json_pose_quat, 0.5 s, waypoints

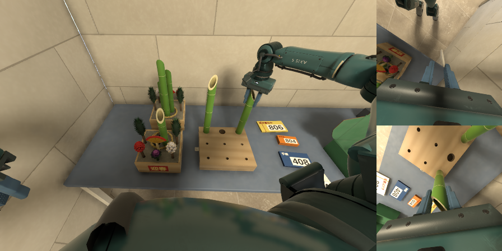R 474 -483 258, 0 0 -100, 90 43 0, 33. L 320 259 345, 0 0 -100, 1 100 0, 24. Base. Head -22 46. Camera 104 -31 636, 64 -26 -72, -38 -93 0
{"right": {"position": [0.474, -0.483, 0.258], "rotation": [0.002, -0.533, -0.846, 0.001], "gripper": 0.033}, "left": {"position": [0.320, 0.259, 0.345], "rotation": [0.001, -0.004, -1.000, 0.002], "gripper": 0.024}, "base": [0.000, 0.000, 0.000], "head": [-0.385, 0.801]}

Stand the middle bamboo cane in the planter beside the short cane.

{"right": {"position": [0.471, -0.446, 0.315], "rotation": [-0.001, -0.557, -0.830, 0.000], "gripper": 0.029}}
